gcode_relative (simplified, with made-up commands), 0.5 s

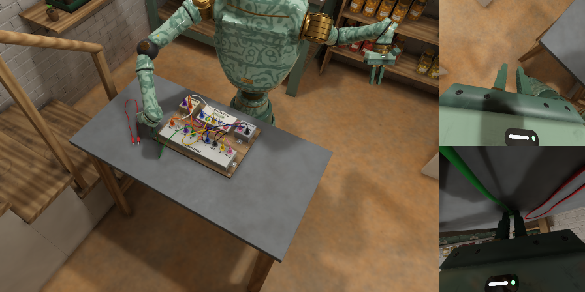R 402 -409 16, -52 -52 -68, 70 -71 0, 11. L 58 534 239, 48 17 -86, 34 -94 0, 20. Base. Camera 1250 275 1195, -55 -20 -81, -35 94 0

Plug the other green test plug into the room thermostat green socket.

T1 G91 G1 X-6.5 Y21.4 Z104.4 A7.2 B-6.9 C13.8 S0.0
T2 G91 G1 X0.3 Y-0.2 Z0.1
M100 (base) 0.4 -0.2 0.0
